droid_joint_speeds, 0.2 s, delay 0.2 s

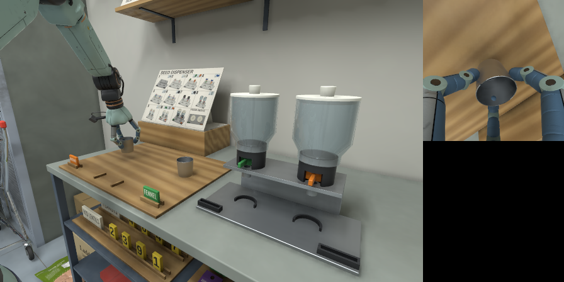R joints -33 35 88 -13 37 24, 513 326 79, 24 8 -97, 92 30 25, 49, tips 0 -31 146, 29 17 146, -28 16 146. Torso joints 276. Base. Camera 18 -429 311, 80 54 -26, 56 -83 0

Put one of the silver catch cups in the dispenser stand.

[0.37, -0.41, 0.70, 0.04, -0.33, -0.24, 0.76, 0.000, 0.000, 0.000, 0.000, 0.000, 0.000, 0.000, 0.000, 0.000, 0.000, 0.000, 0.000, 0.00]
